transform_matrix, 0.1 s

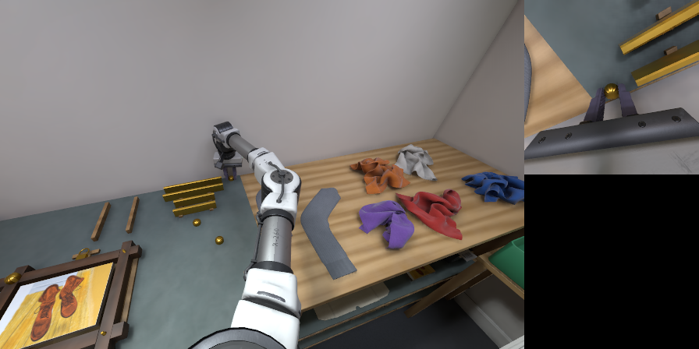R 923 -89 869, 4 -2 -100, 26 96 -1, 25. Base. Camera 252 -25 1427, 74 -23 -64, -30 -96 0
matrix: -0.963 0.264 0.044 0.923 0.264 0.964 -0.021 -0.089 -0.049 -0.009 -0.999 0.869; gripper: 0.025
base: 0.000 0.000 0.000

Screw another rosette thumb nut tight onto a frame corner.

matrix: -0.963 0.264 0.045 0.920 0.264 0.964 -0.021 -0.084 -0.049 -0.008 -0.999 0.893; gripper: 0.000
